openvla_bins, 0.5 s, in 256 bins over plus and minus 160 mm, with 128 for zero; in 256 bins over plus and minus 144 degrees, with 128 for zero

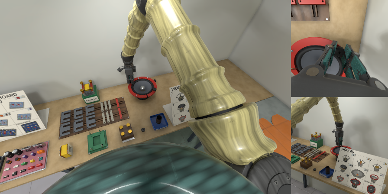R -123 -138 1014, 0 62 79, -4 -79 62, 25. Base. Head -19 52. Camera 848, 0 -62 -79

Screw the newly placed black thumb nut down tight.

128 128 128 128 101 93 85 128 128 128 128 128
